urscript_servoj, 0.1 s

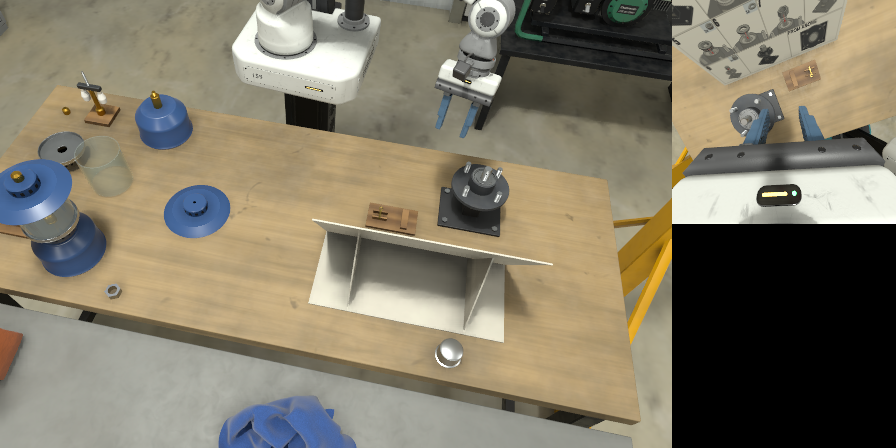R joints -65 26 100 -22 51 -91, 354 468 268, 30 -5 -95, -19 -98 -1, 42. Torso joints 614. Base. Camera 1130 418 989, -54 -13 -83, -28 96 4
servoj([-1.1302, 0.4507, 1.7502, -0.3894, 0.8889, -1.5805])
rq_move(158)
set_torso([0.614])
set_base([0.000, 0.000, 0.0000])

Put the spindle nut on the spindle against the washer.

servoj([-1.0609, 0.3825, 1.8717, -0.3774, 0.8606, -1.5423])
